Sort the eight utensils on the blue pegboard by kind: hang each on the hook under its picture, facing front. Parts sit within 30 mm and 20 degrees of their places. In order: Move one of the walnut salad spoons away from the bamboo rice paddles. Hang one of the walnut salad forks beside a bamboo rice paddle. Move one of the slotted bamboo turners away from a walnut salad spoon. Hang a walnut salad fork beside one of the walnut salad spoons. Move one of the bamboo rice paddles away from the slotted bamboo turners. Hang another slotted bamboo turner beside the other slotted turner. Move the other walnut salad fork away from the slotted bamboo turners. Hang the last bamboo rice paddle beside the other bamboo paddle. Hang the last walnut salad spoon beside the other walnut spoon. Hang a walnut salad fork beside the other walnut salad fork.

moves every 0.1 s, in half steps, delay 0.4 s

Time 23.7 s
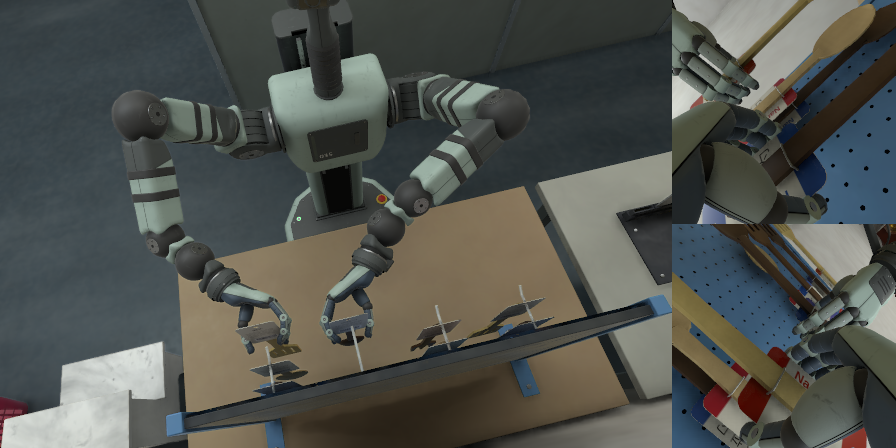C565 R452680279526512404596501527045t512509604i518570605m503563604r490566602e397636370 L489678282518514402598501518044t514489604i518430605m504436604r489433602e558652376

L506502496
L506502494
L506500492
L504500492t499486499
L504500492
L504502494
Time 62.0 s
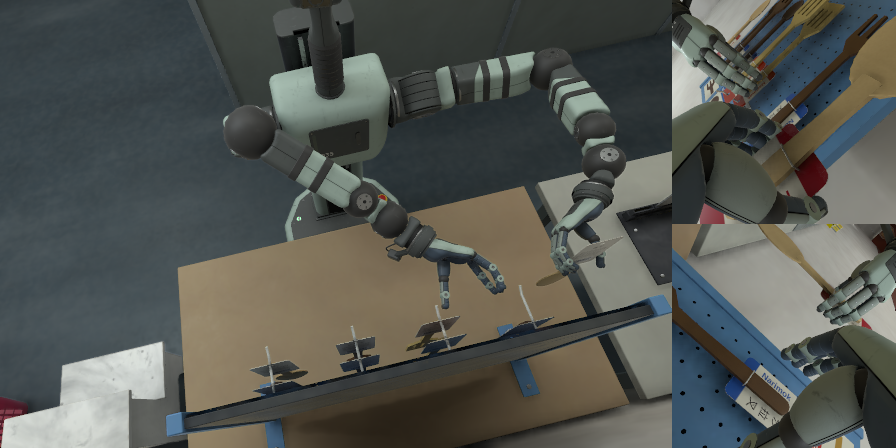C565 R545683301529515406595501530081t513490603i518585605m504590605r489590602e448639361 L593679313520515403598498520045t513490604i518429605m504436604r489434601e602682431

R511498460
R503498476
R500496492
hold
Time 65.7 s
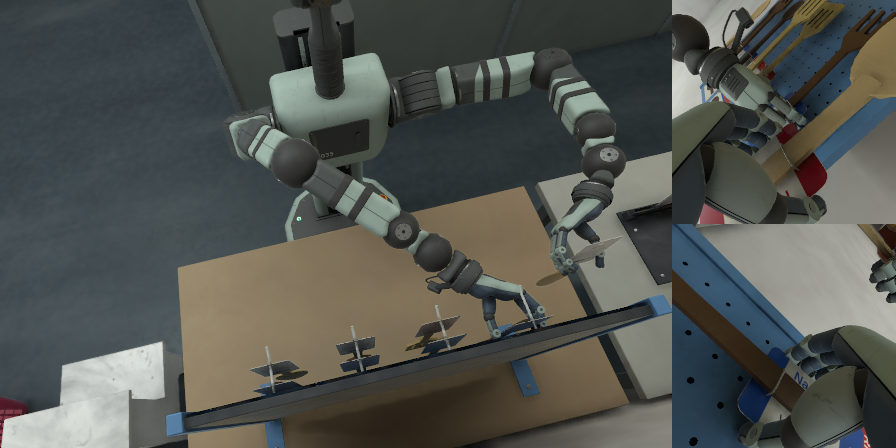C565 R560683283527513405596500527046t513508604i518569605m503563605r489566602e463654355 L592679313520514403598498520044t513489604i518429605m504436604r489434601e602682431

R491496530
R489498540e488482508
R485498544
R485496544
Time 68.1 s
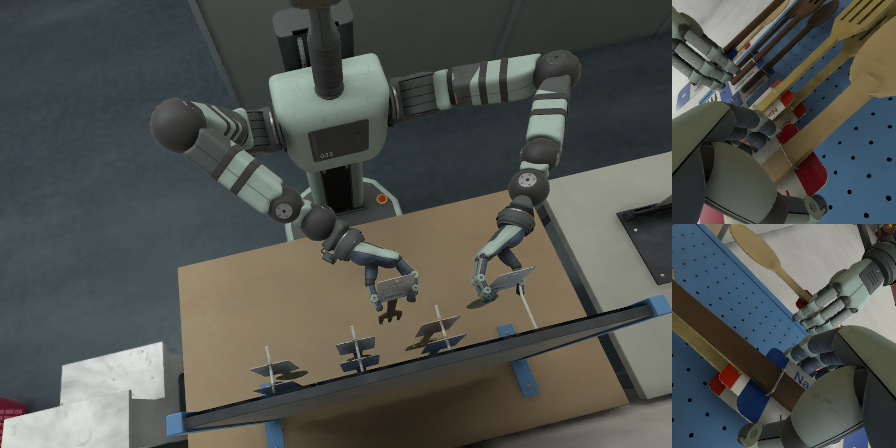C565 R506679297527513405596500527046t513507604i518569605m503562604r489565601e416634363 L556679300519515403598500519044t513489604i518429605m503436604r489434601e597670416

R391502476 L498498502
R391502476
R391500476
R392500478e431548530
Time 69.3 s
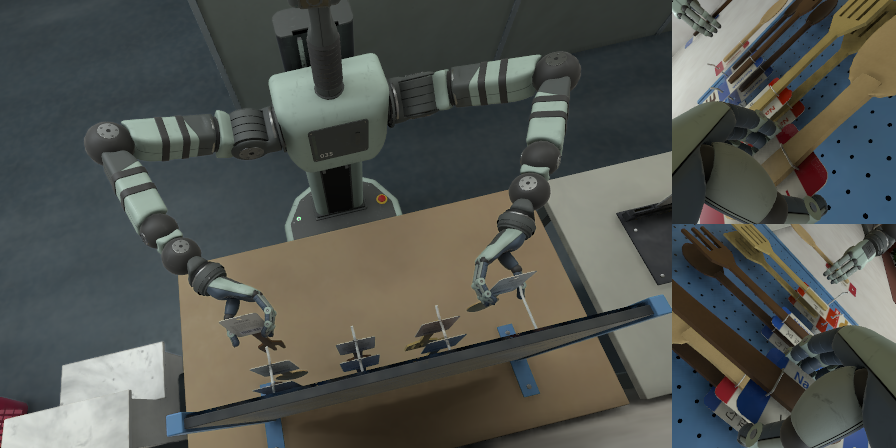C565 R444681282527513405596499527046t513507604i518569605m503562604r489565601e364663376 L556679299519515403598500519044t513489604i518429605m503436604r489434601e597669415

R455498471e506496486
R481498474e508484486
R496498482e508482488
Re506486492
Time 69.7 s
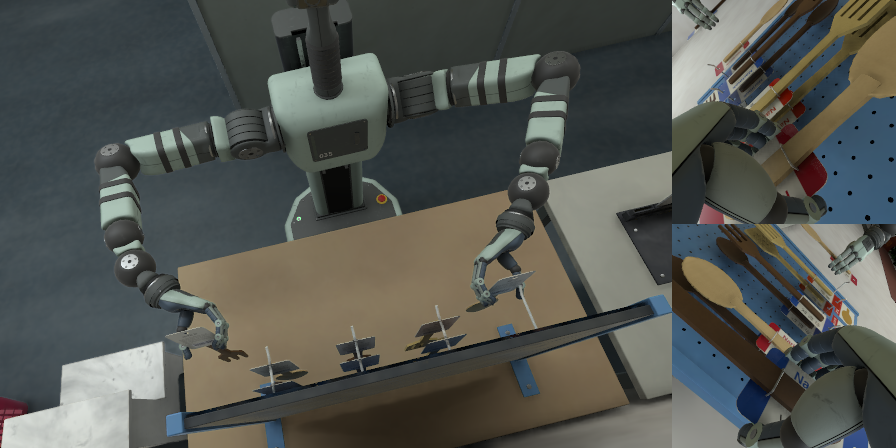C565 R421681276527513405596499527046t513507604i518569605m503562604r489565601e357684378 L556679299519515403598500519044t513489604i517429605m503436604r489434601e597669415

hold
hold
Rt499514499i499490499r501498501
hold
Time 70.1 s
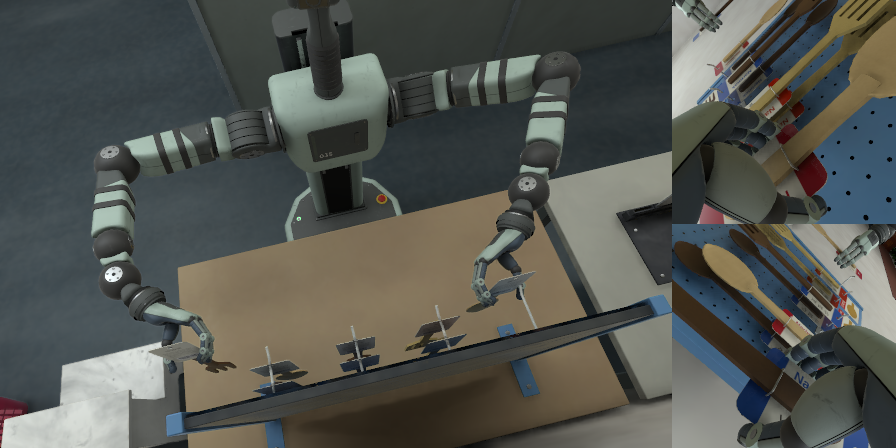C565 R417681271527513405596499527046t513507604i518569605m503562604r489565601e358682376 L556679299519515403598500519044t513489604i517429605m503436604r489434601e597669415

hold
R504498504 L504500502
hold
L504500504
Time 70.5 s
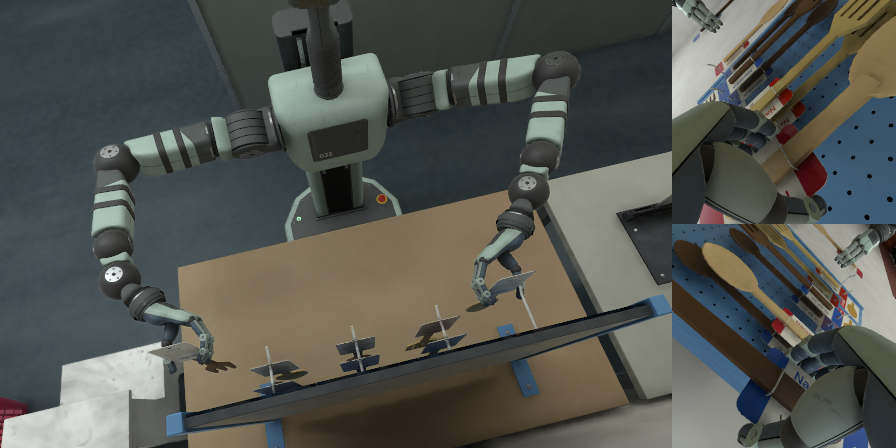C565 R417681271527513405596499527045t513507604i518569605m503562604r490566602e358681376 L556679299519515403598500519044t513489604i517429605m503436604r489434601e597669415

Ri500492499r500496499
hold
hold
L500498498
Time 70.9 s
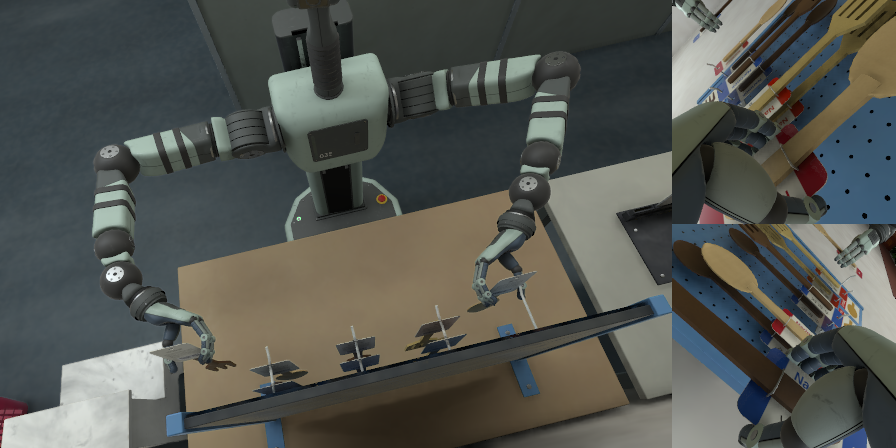C565 R417681271527513405596499527045t512507604i517568605m503562604r490566602e358681376 L556679299519515403598500519044t513489604i517429605m503436604r489434601e597669415

L502498492
L502498490t498487499i501508500m500502500
L502498490
L502500492
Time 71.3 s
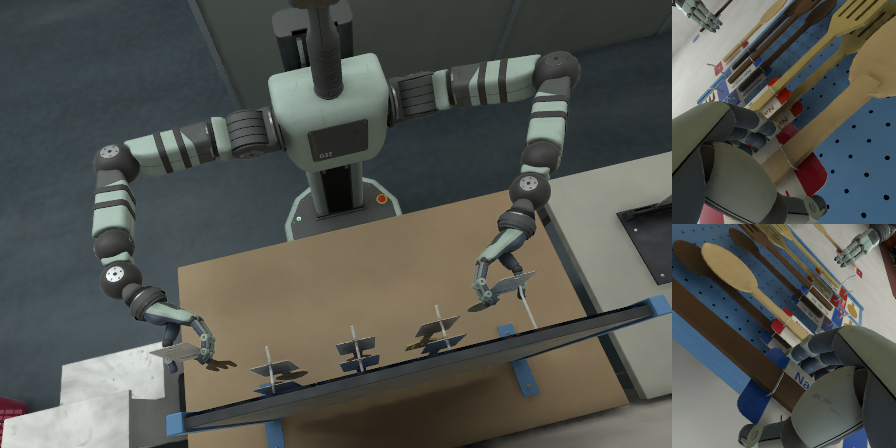C565 R417681271527513405596499527045t512507604i517568605m503562604r490565602e358681376 L556679299519515403598500519044t513489604i517429605m503436604r489434601e597669415

L504502492
L504502492
L502502492
Lt501487499i499508500
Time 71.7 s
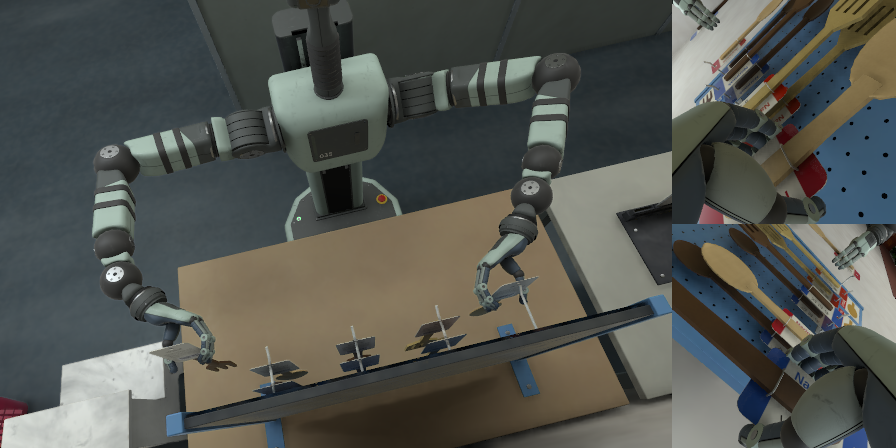C565 R417681271527513405596499527045t512507604i517568605m503562604r490565602e358681376 L557679296519515403598500519045t512489604i518429605m503436604r489434601e596669413

hold
hold
hold
L504502498
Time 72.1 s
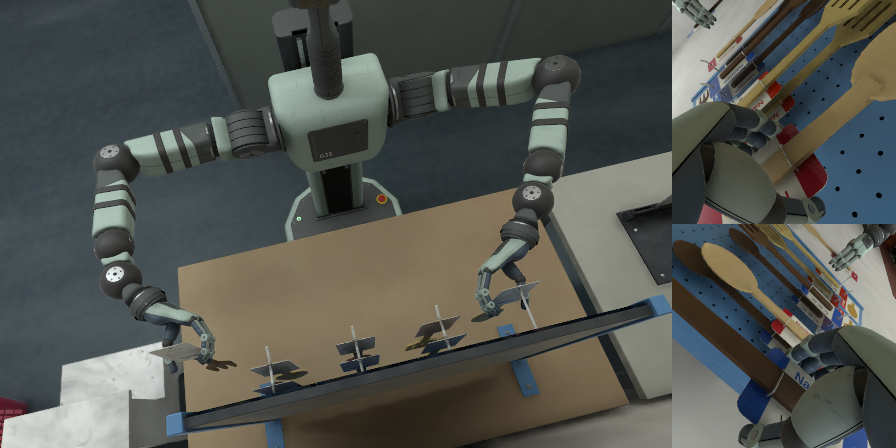C565 R417681271527513405596499527045t512507604i517568605m503562604r490565602e358681376 L557680294519515403598500519045t512489604i518429605m503436604r489434601e596668411

L506506490
Rt501514499 L508508482
L509506476504502500500
L511502468506502500500
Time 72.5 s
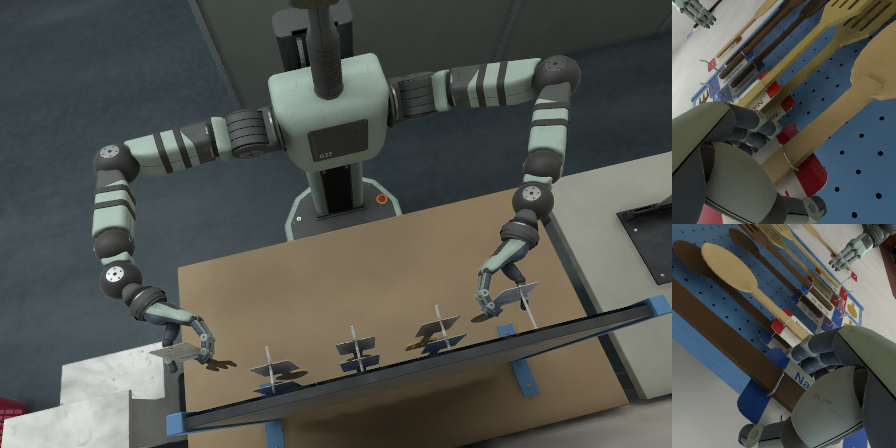C565 R417681271527513405596499527045t512507604i517568605m503562604r490565602e358681376 L557680294519515403598500519045t512490604i517429605m503436604r489434601e596668411

L509498464506502500500t500490500i500506500m500501500r500503500
L509500468t500497500i500502500r500501500
L506500478504500500500t500501500i500499500m500499500r500499500
R502498504 L504500492502500500500
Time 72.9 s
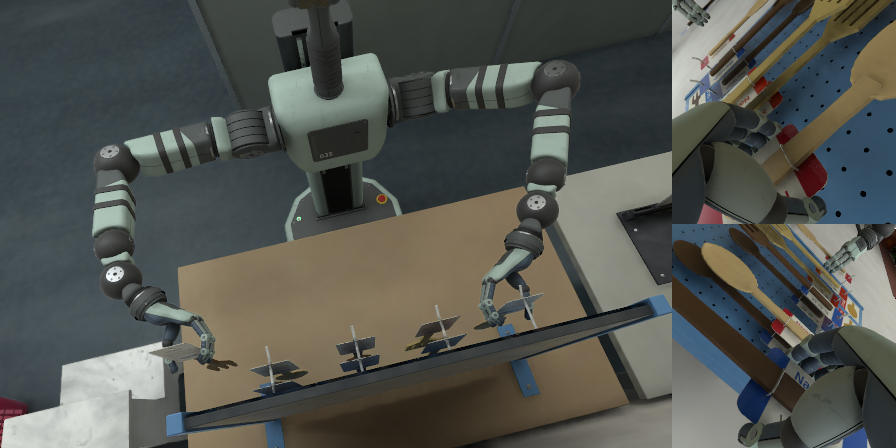C565 R417681271527513405596499527045t513508604i517568605m503562604r490565602e358681376 L559682289518517403598499519045t512490604i517429605m503436604r489434601e595668408

Li500499500m500499500r500499500
Lt500499500i500499500m500499500r500499500
Lt500502500i500497500m500497500r500497500
Lt500506500i500494500m500491500r500490500
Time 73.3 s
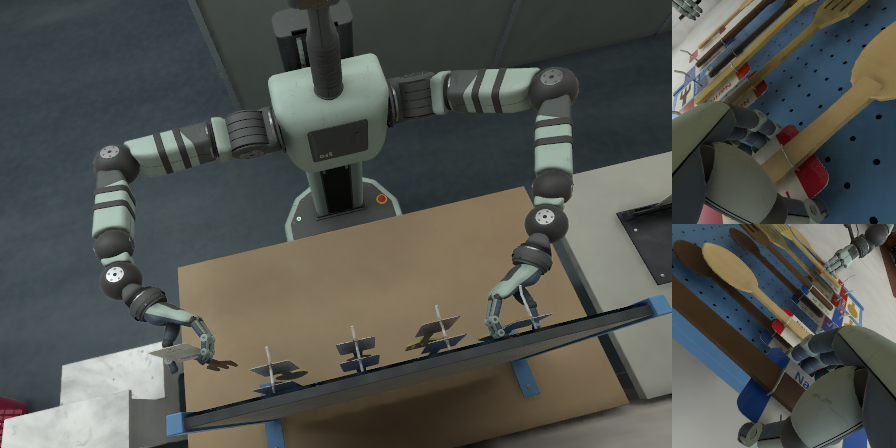C565 R417681271527513405596499527045t513508604i517568605m503562604r490565602e358681376 L560682283518520404598499518048t512492604i517427605m503435604r489433602e592666402

Lt500511500i500490500m500487501r500488500
Lt500511500i500490500m500486501r500489500
Lt500510500i500491499m500487500r501492500
L500500510t500509499m500489500r501493501
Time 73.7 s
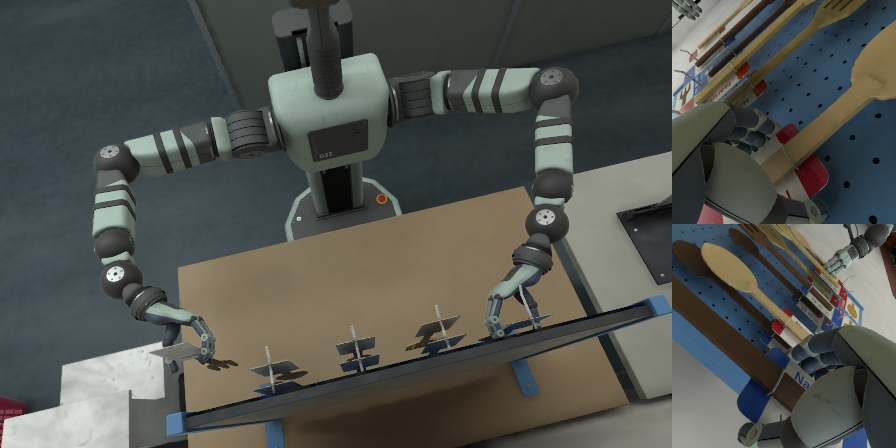C565 R417681271527513405596499527045t513508604i517568605m503562604r490565602e358681376 L560682283518520404598499518052t512493604i518425605m503433604r489430602e591666402

L496500522r500495500
L493498536r500495500
Rt499513499 L489498550e517510536
L487498564e521516546
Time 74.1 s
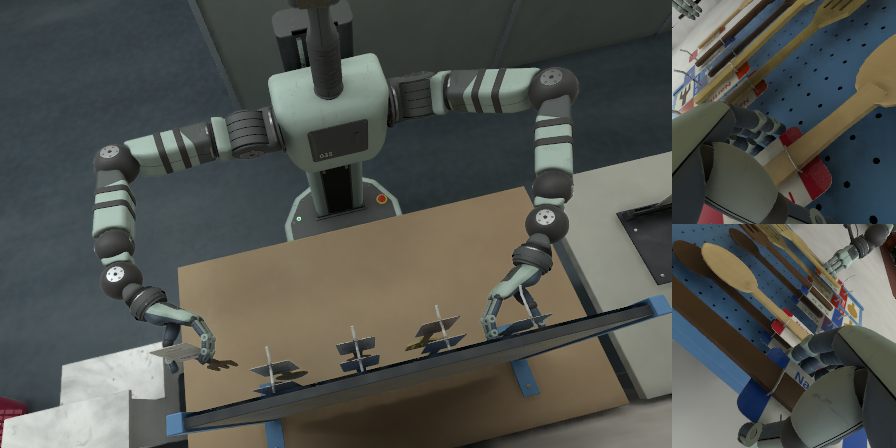C565 R417681271527513405596499527045t513508604i517568605m503562604r490565602e358681376 L560682283518520404598499518080t512507604i518412605m503416605r490417602e591666402

L482498572r500499500
L472498567
L459500553
L441502527500500500500
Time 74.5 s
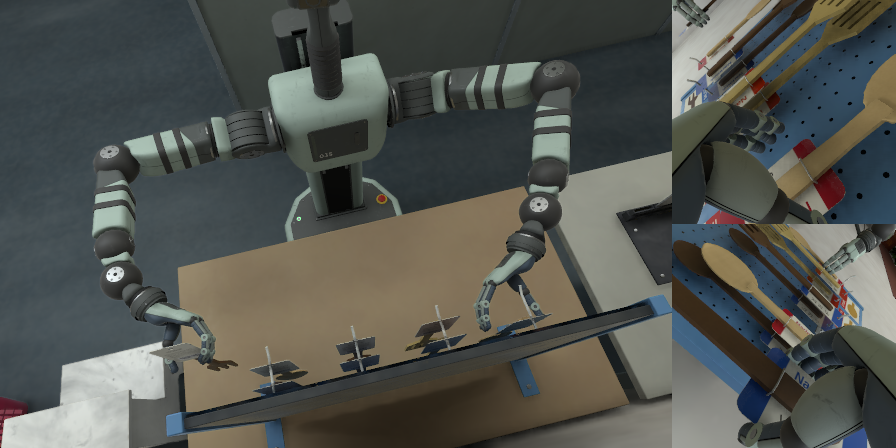C565 R417681271527513405596499527045t513508604i517568605m503562604r490565602e358681376 L559682289518520404598499518081t512511603i518411604m503411605r490411602e594667407

L426500504
L408498488498500500500
L398498480
L394498478e456462425
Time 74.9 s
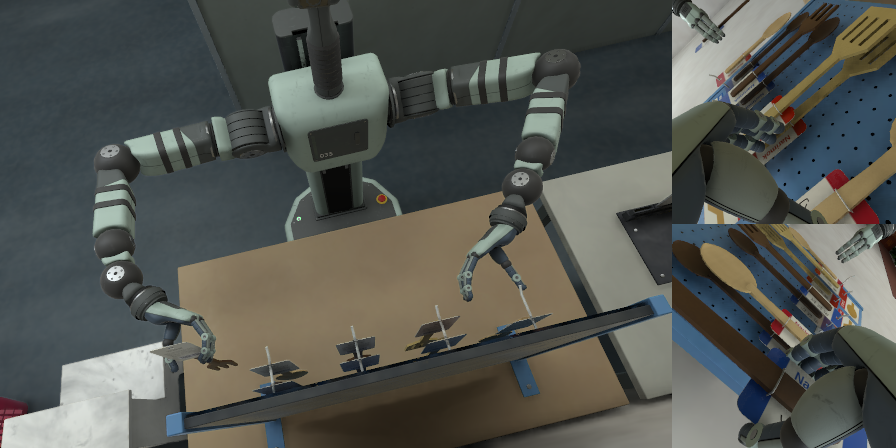C565 R418681271527513405596499527045t513508604i517568605m503562604r490565602e358681376 L553682302518519404598499518081t512511603i518411604m503411605r490410602e597669416

L394498478496502502500e448466423
L395500476e440466425
L397500476e430468426
L395498476498500500500e426472428
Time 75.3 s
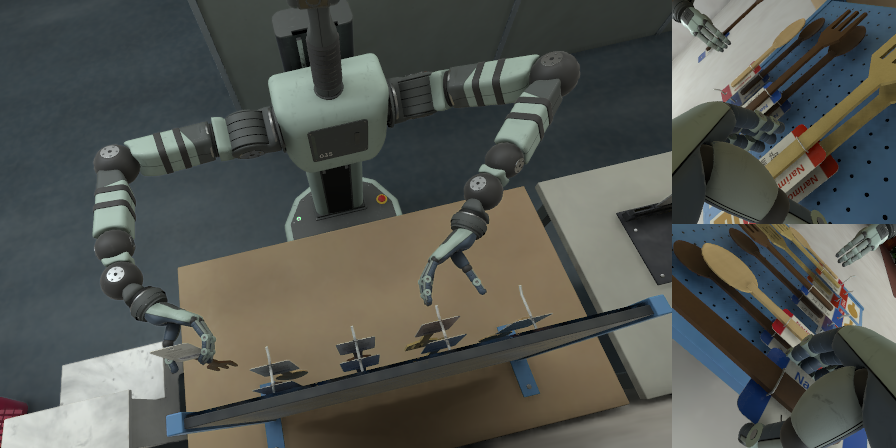C565 R417681271527513405596499527045t513508604i517568605m503562604r490565602e358681376 L532682300518519403598499518081t512511603i518411604m503411605r490410602e592662408

L394498478496500500500e420476432
L396496478e415480436
L396498478498500500500e413488442
L396498478496500500500
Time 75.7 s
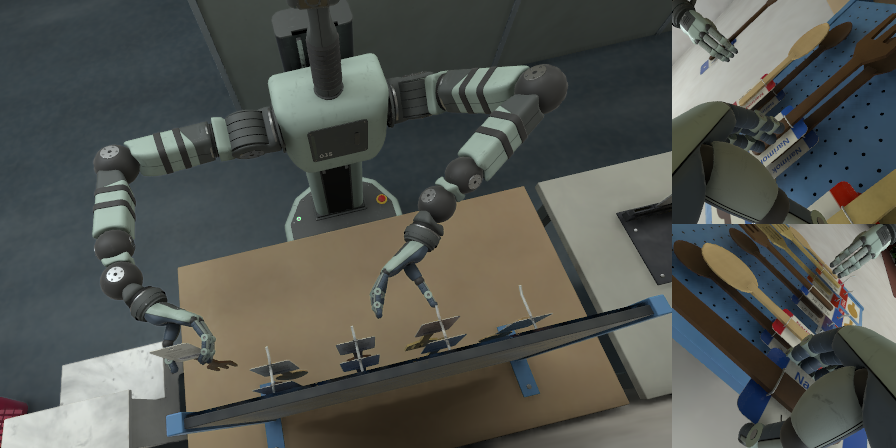C565 R417681271527513405596499527045t513508604i517568605m503562604r490565602e358681376 L510682294517517403598500517081t512511603i518411604m503411605r490410602e579655393

L396498478
L397496476
L399496476496500500500e405512460
L405498476e413522464
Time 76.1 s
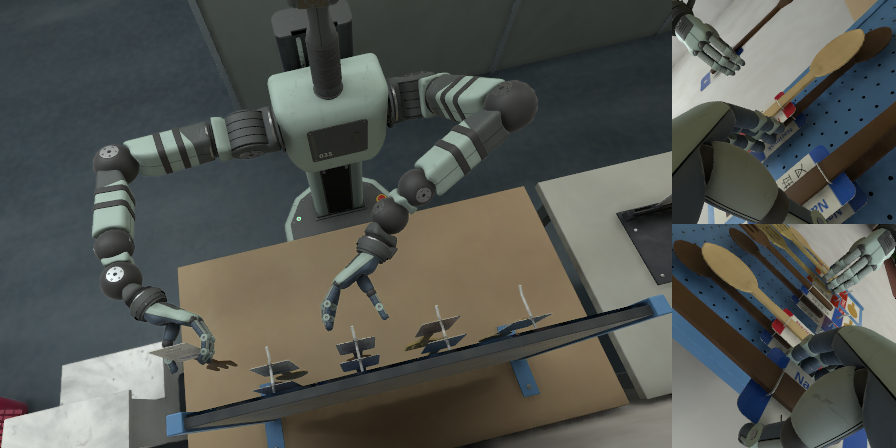C565 R417681271527513405596499527045t513508604i517568605m503562604r490565602e358681376 L488682289517515403598500518081t512511603i518411604m503411605r490410602e562650380

L419500474
L443498467498502500500
L467496461
L491496468
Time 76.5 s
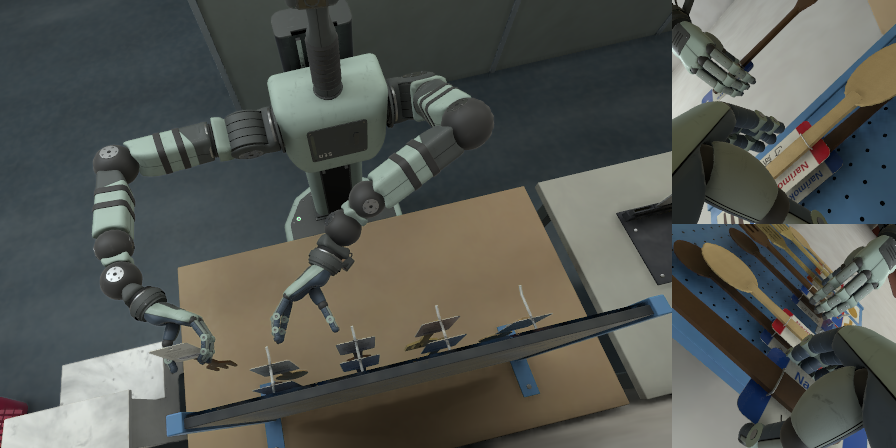C565 R417681271527513405596499527045t513508604i517568605m503562604r490565602e358681376 L466681283518513402598500518081t512511603i518411604m503411605r490410602e542650371

L500498478
L504498490
hold
hold
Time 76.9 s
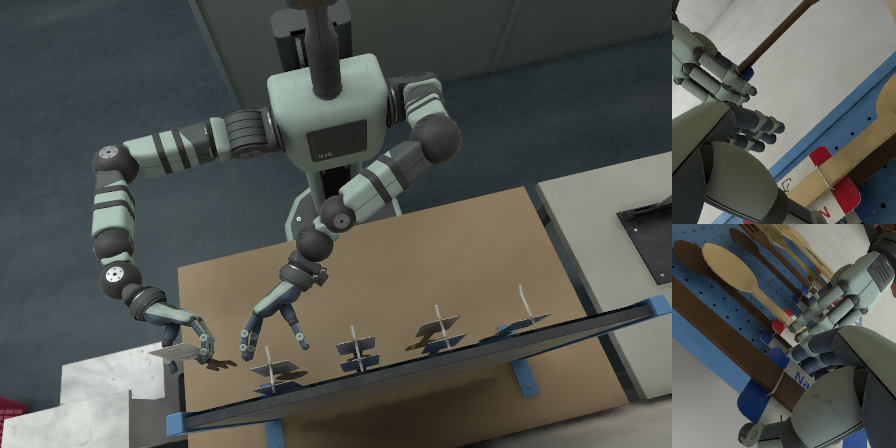C565 R417681271527513405596499527045t513508604i517568605m503562604r490565602e358681376 L455681275517513402598500517081t512511603i518411604m503411605r490410602e528655366

hold
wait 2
L504496504
hold
hold
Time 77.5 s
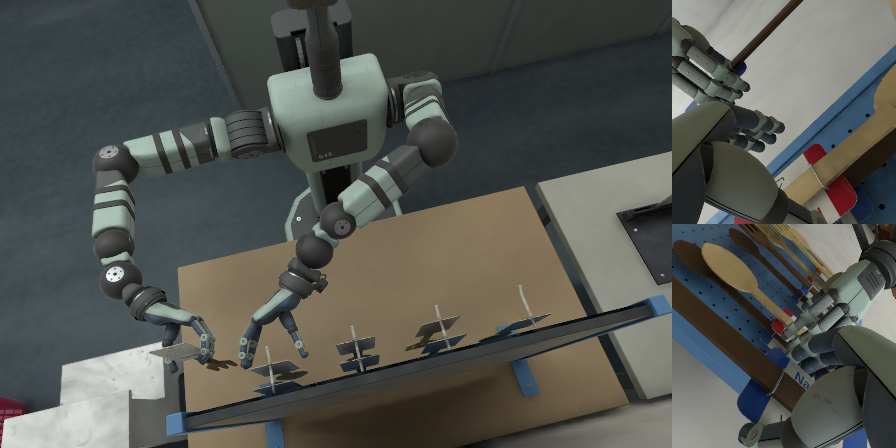C565 R417681271527513405596499527045t513508604i517568605m503562604r490565602e358681376 L455681273517512402599500517081t512511603i518411604m503411605r490410602e527656365

hold
L504500494
L508500486t500498501i500504501m500501500r500502500
Rt498513499i500492500m501497499r499497500 L512502478500498502500t500495501i500507501m500505500r500505500
L513502474i500507501r500505500
L511500476t500495501i500505500m500505500r500505500
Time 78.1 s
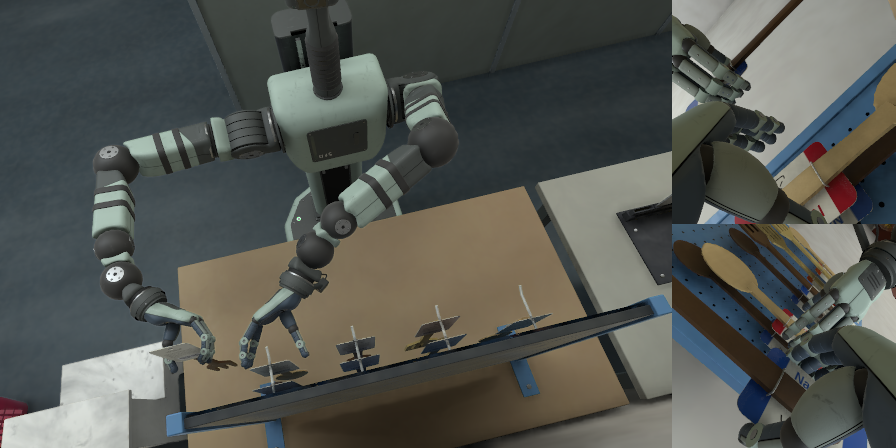C565 R417681271527513405596499527045t513508604i517568605m503562604r490565602e358681376 L456681273517512402599500517081t512511603i518411604m503411605r490410602e527656366

L508498482i500505500m500505500r500505500
Li500504500m500505500r500505500
Li500505500m500505500r500505500
Rt500514500m500499500 Lt500498500i500505500m500505500r500505500
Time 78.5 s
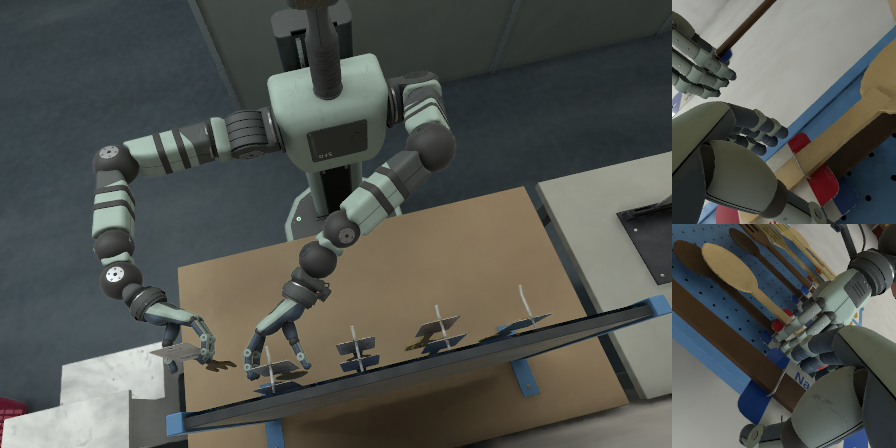C565 R417681271527513405596499527045t512508604i518568605m504562604r489565602e358681376 L458682267518513402598501518078t512507604i518418605m503415605r490415602e526658364

Lt500498499i500504500m500505500r500505500
Lt500497500i500505500m500505500r500505500
L502498502t500496500i500505500m500505500r500505500
Lt500496500i500505500m500505500r500505500
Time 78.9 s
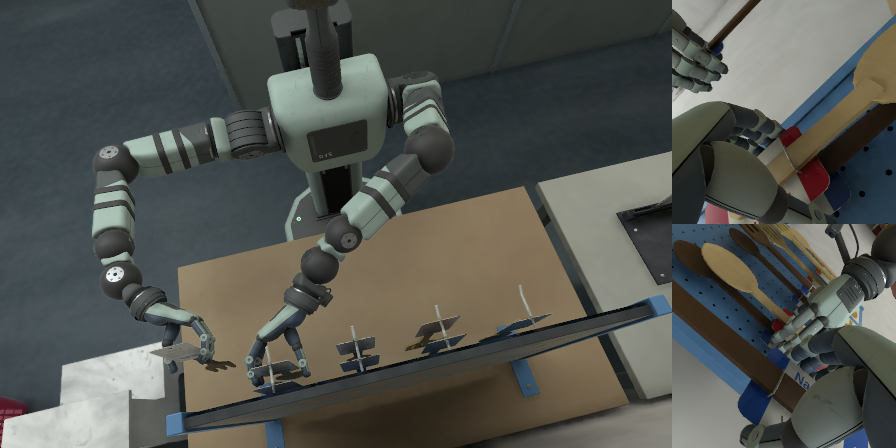C565 R417681271527513405596499527045t512507604i518568605m504562604r489565602e358681376 L458682265518513402598501518068t512504605i517424605m503421605r490421602e526659364

Rt501515499m500498500 Lt500496500i500505500m500505500r500505500
Lt500502500i500499500m500505500r500505500
Li500499500m500505500r500505500
Lt500494501i500503500m500501500r500505500
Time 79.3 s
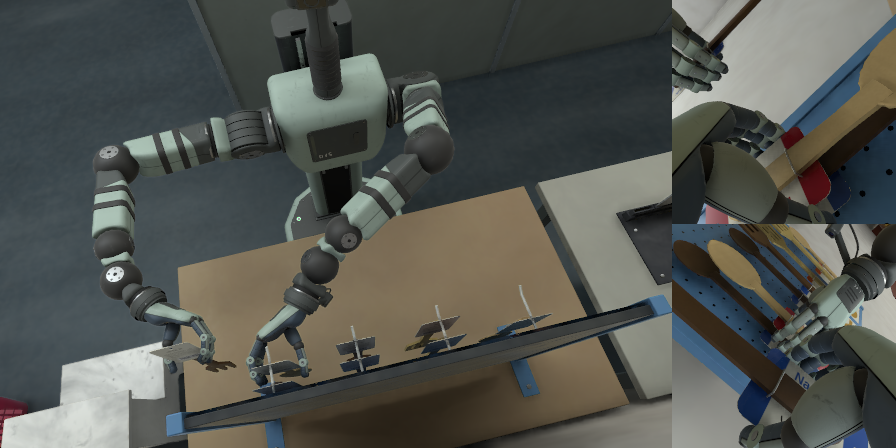C565 R417681271527513405596499527046t512507604i518568605m504562604r489565602e358681376 L458682265518513402598501518058t513500605i517430605m503427605r490427602e526659364

Lt501486500i500508499m500501499r500501500
Lt501481500i500510499m500501499r500502500
Lt501485499r500503500
Lt500486499i500511499m500503500
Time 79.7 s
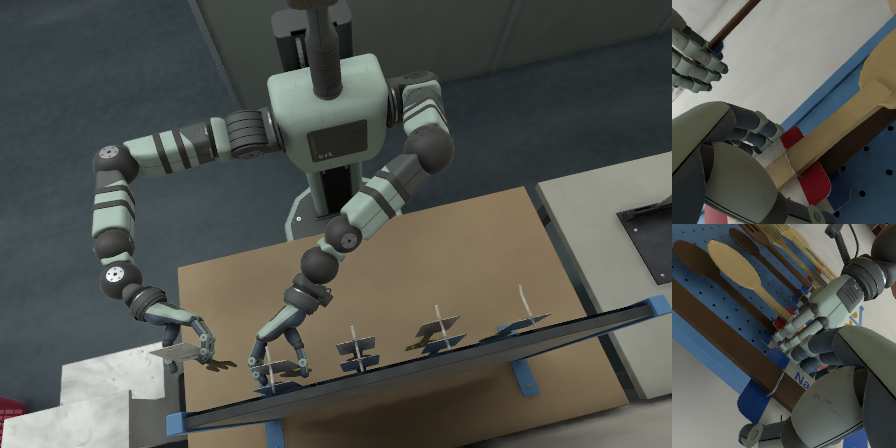C565 R417681271527513405596499527045t512508604i518568605m504562604r489565602e358681376 L458682265518513402598501518056t512501605i517431605m503433605r490434602e526659364

Lr500504499
Lt499488500
hold
L502498504
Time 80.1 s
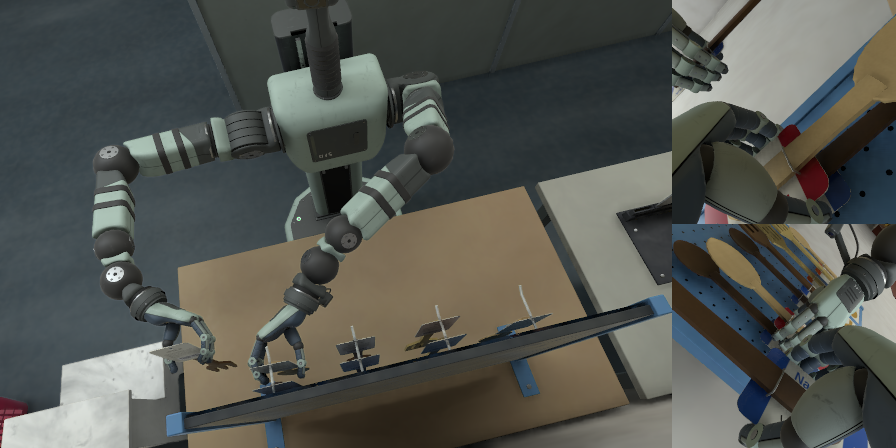C565 R417681271527513405596499527045t512508604i518568605m504562604r489565602e358681376 L458682265518513402598501518048t513494605i518432605m503434605r490434602e526659364

L500496512e502504498
L498494520e504498500
L497492528e504492504
L497488534e504486508
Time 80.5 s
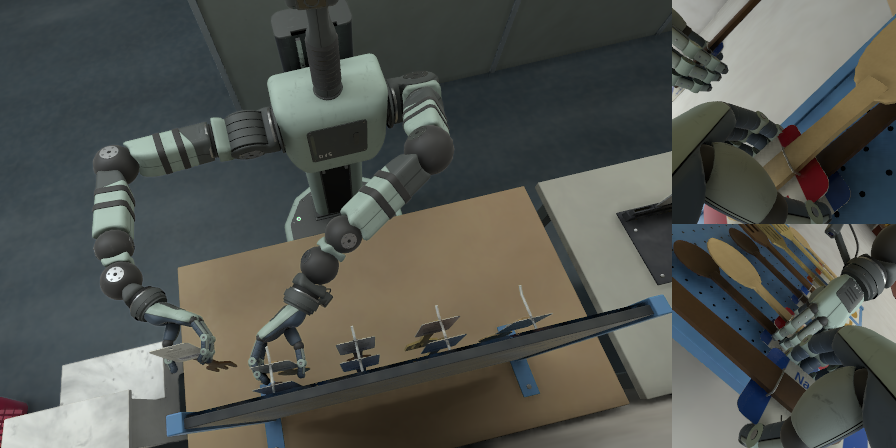C565 R417681271527513405596499527045t512508604i518568605m504562604r489565602e358681376 L458682265518513402598501518047t513495605i518433605m503437605r490435601e526659364

L495484536e504484508
L495482536e504484510
L495486544e506482512
L501488552e512480514
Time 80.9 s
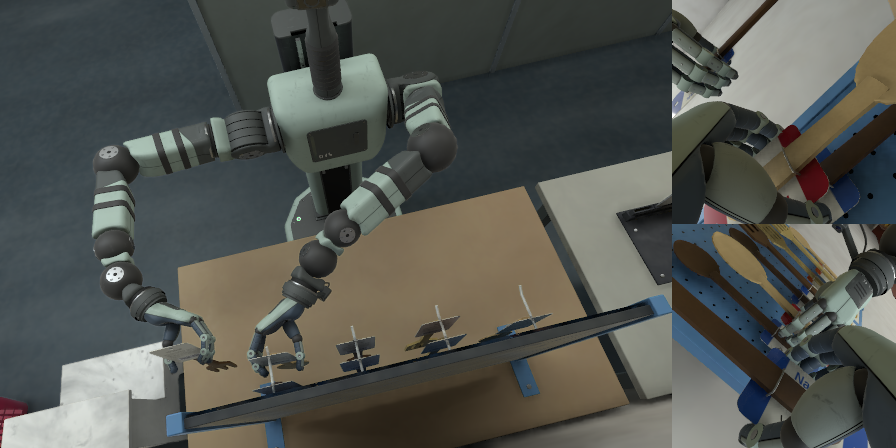C565 R417681271527513405596499527045t512508604i518568605m504562604r489565602e358681376 L457681269518513402598501518047t512495605i518433605m503437605r490435601e527658364

Rt501514500r501496499 L521492552e530478517
L545496549e548480517
L575498540500498500500e570482522
L597498534e585488528
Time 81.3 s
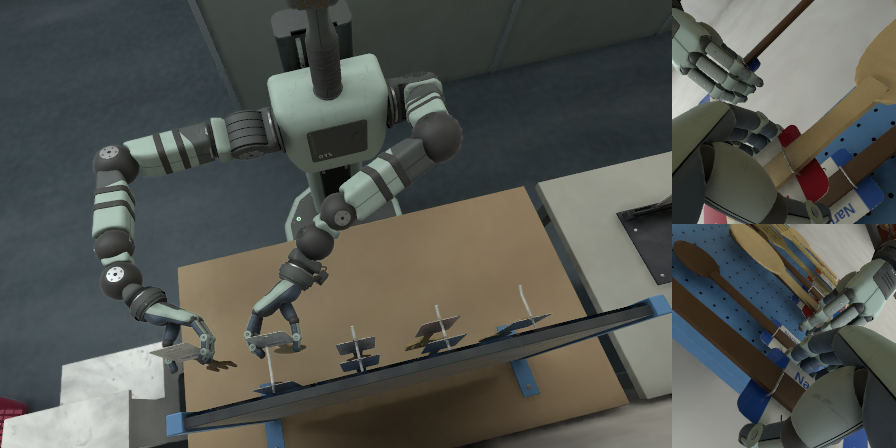C565 R417681271527513405596499527045t512508604i518568605m504562604r489565602e358681376 L456678277518513402598501518047t512495605i518433605m503437605r490435601e529654367

L609500530e597496534
L613500529e599502538
L613500529500498502500e597508544
L613500531e595514550
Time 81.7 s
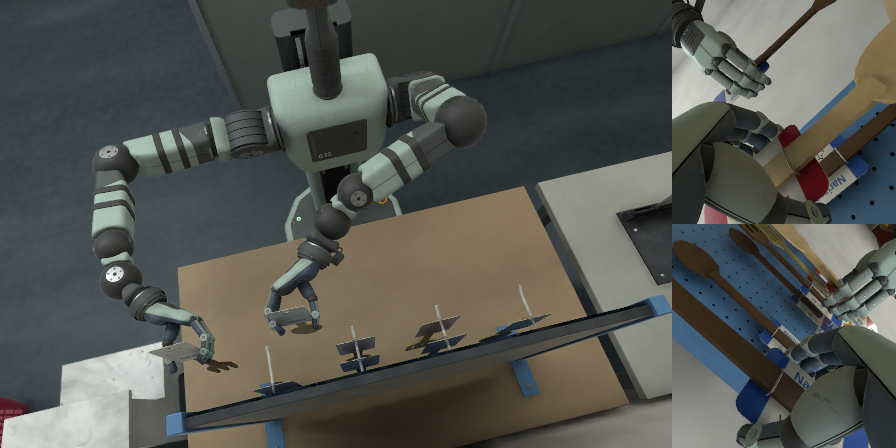C565 R417681271527513405596499527046t513507605i518568605m504562604r490564601e358681376 L467678286518512402598501518047t512495605i518433605m503437605r490435601e539649371

L613500531e593522556
L613500529e591528560
L613500529e585534564
L611500529500498502500e578540568
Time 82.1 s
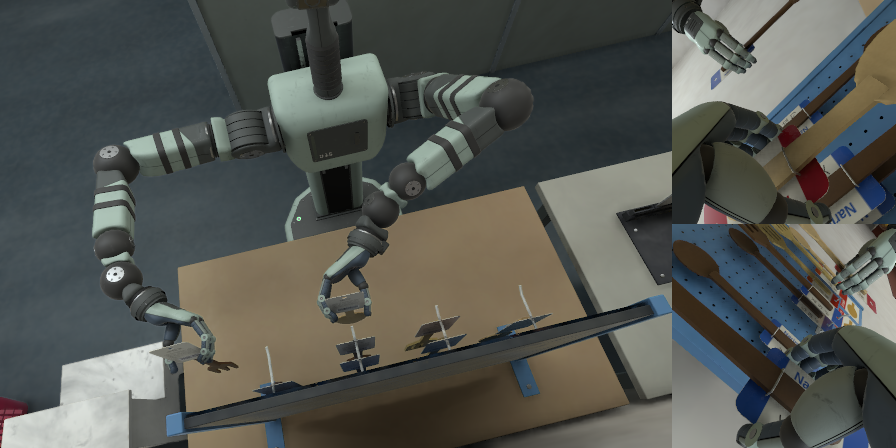C565 R417681271527513405596499527046t513507605i518568605m504562604r490564601e358681376 L490678292519512403598502519047t512495605i518433605m503437605r490435601e560649380

L611500529
L613500529
L613498529
L611500529
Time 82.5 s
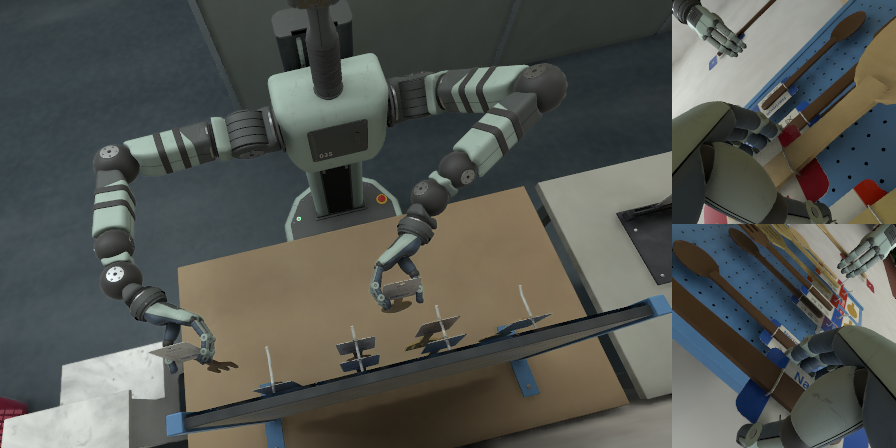C565 R417681271527513405596499527046t513507605i518568605m504562604r490564601e358681376 L513678298519512403598502519047t512495605i518433605m503437605r490435601e579654393

L606500522
L596502514500498500500
L574500494
Rt499515499m499498500r500498500 L553498475
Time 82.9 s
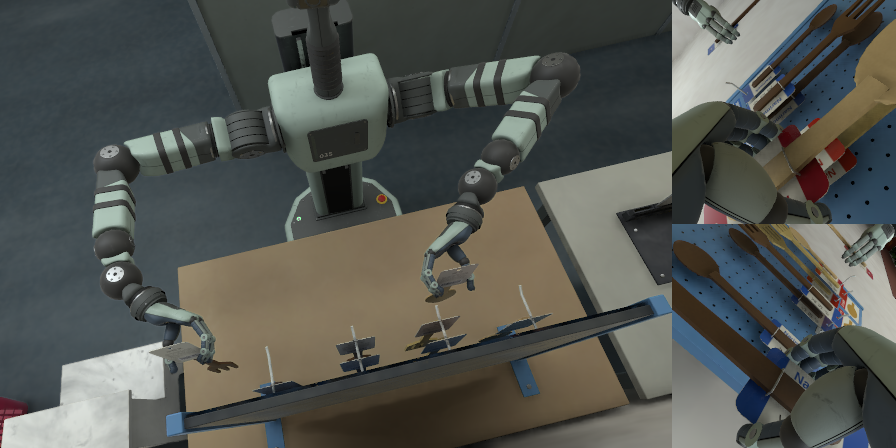C565 R417681271527513405596499527046t513507605i518568605m504562604r490564601e358681376 L536679303519512403598503520047t512495605i518433605m503437605r490435601e593664409

L529498471
L513500476
L504498488
hold
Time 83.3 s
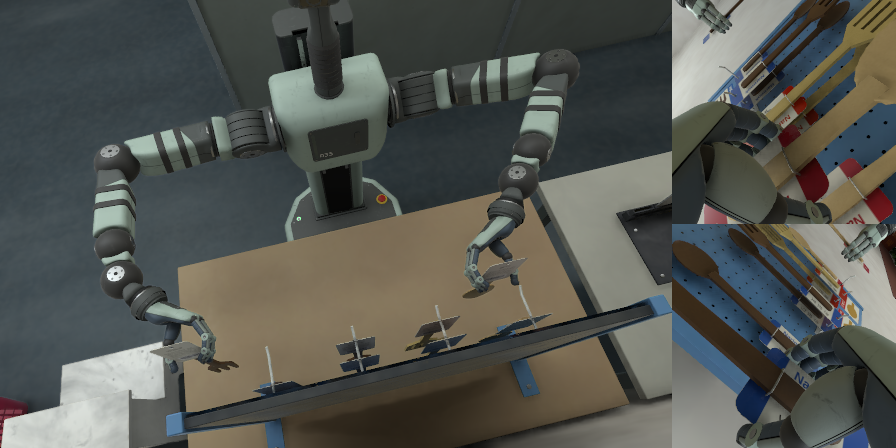C565 R418681271527513405596499527046t513507605i518568605m504562604r490564601e358681376 L555679304520512403598503520047t512495605i518433605m503437605r490435601e598672419

hold
hold
hold
hold
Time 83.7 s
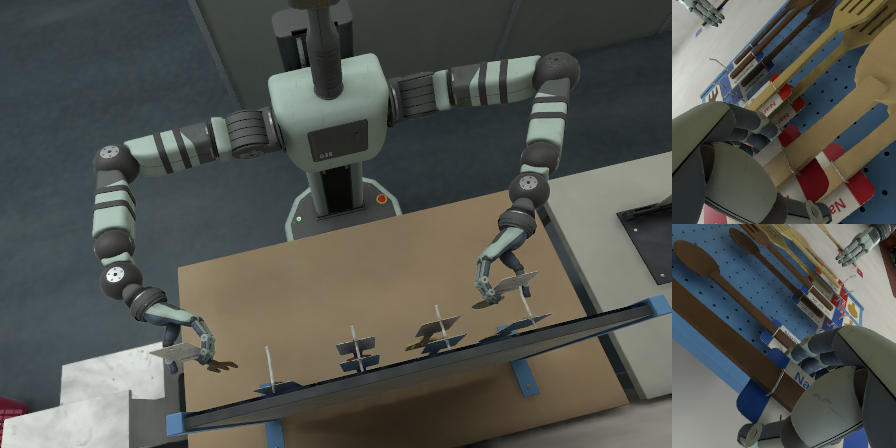C565 R417681271527513405596499527045t513507605i518568605m503562605r489564602e358681376 L557679299520513403598503521047t512495605i518433605m503437605r490435601e598671416

hold
L498498504
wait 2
L500500502
hold
L500500498
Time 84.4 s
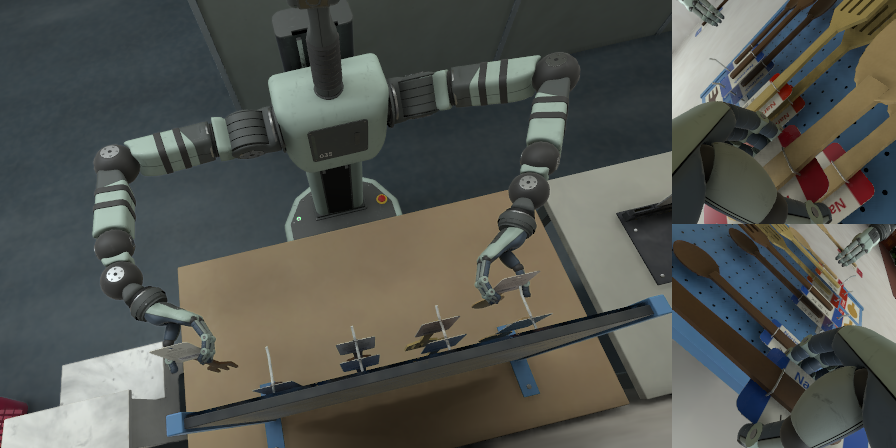C565 R417681271527513405596499527045t513507605i518568605m503562605r489564602e358681376 L557679300520513403598503521047t512495605i518433605m503437605r490435601e598671416

L498498494
L498500490
L500500488498500502500
L502500488
L502500490
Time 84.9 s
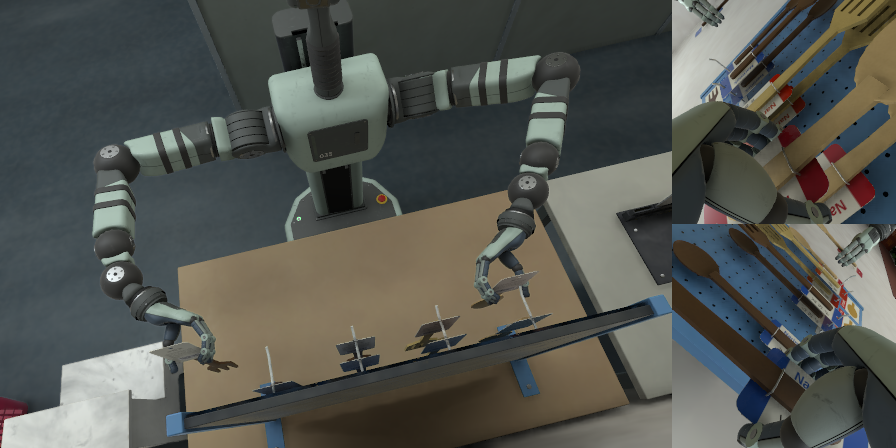C565 R417681271527513405596499527045t513507605i518569605m503562605r489564602e358681376 L557679299520513403598503521047t512495605i518433605m503437605r490435601e598671416

L502500492
Rt498514499m501497499 L502502494
L502502496
hold
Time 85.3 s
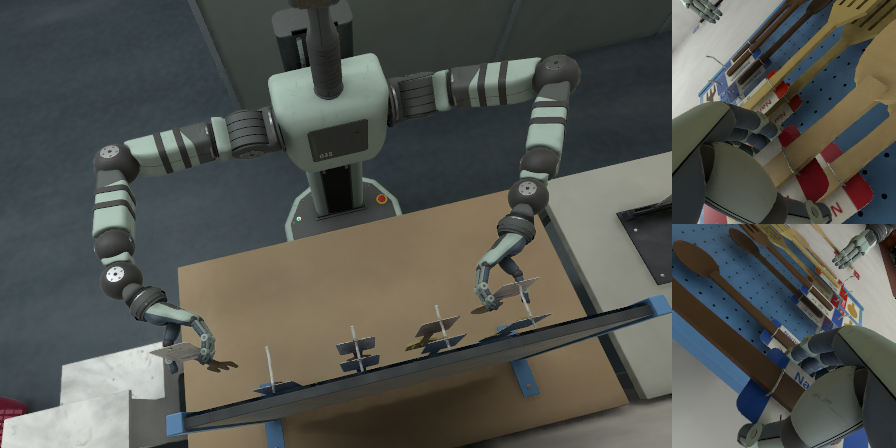C565 R417681271527513405596499527045t513507605i518569605m503562605r489564602e358681376 L557680296520512403598504521047t512495605i518433605m503437605r490435601e597670413

hold
hold
L502502500
L502504496
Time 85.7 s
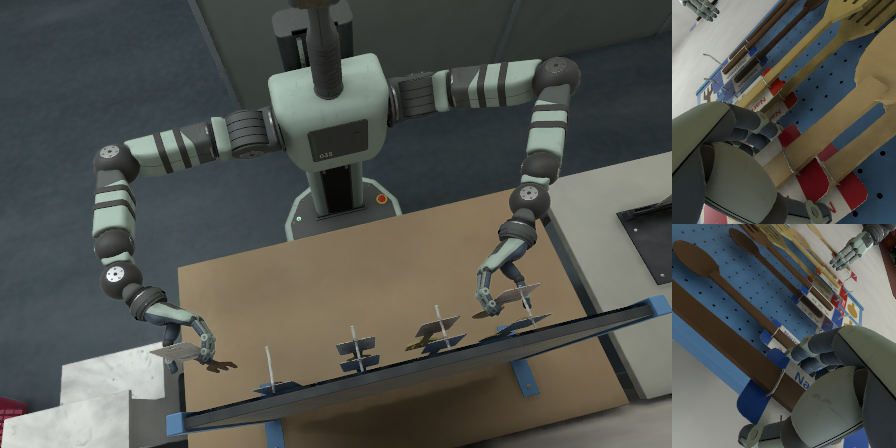C565 R417681271527513405596499527045t512507604i518568605m504562604r489565602e358681376 L557680294520512403598504521047t512495605i518433605m503437605r490435601e596670412

L504506488502500500500e498506484
Rt501514499 L504504484502498500500t500490500i499508500r501502500e496504480
L504504486t500497500i500503500r500501500e494498482
L502502490502498500500t500501500i501500500r500499500e494496486
Li501500500m500499500e496498490
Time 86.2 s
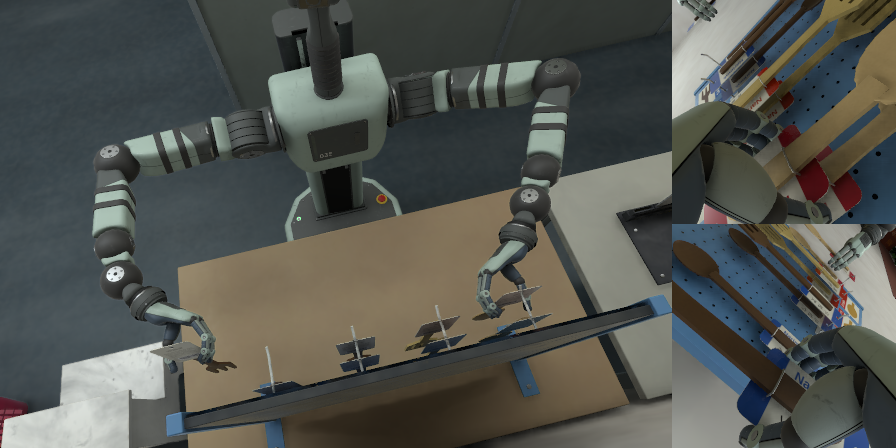C565 R417681271527513405596499527045t512507604i518568605m504562604r489565602e358681376 L557681293520512403598504521047t512495605i518433605m503437605r490435601e596670411

Li500499500m500498500r500499500
Lt500500501r500499500
L502500502t500502500i499497500m500496500r500497500
Lt500506500i500491500m500491500r500491500
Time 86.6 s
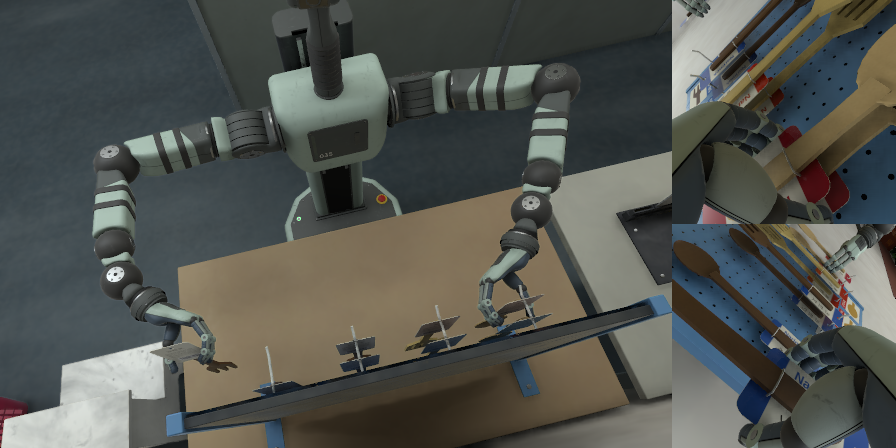C565 R417681271527513405596499527045t513507604i518568605m504562604r489565602e358681376 L558682290521514403598503522050t513497604i518432605m503437605r490434601e595670408

Lt500510499i500486499m500485500r500487500
Lt500510499i500487500m500484501r500486500
L500498504t500507498m500486500r500487500
L498498512t500503499i500494499m500490500r500489500
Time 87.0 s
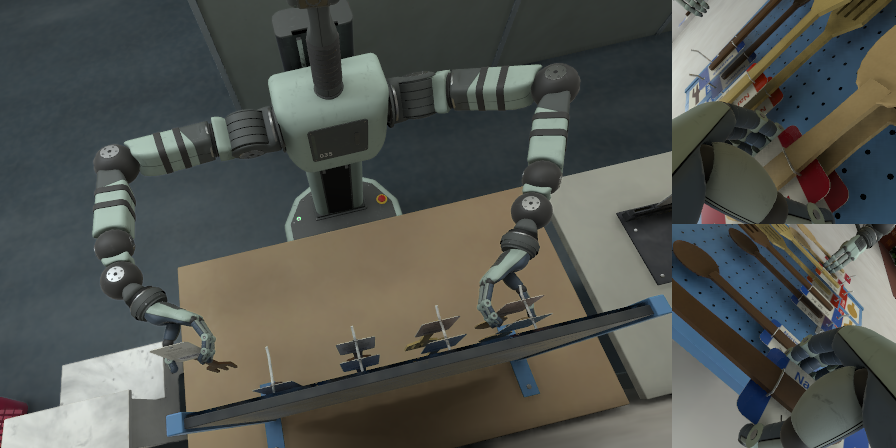C565 R417681271527513405596499527045t513507604i518568605m504562604r489565602e358681376 L558682290521514403598503522055t512499605i518429605m503433605r490432601e595670408

L496498522
L491498536
L487498548
L479498552
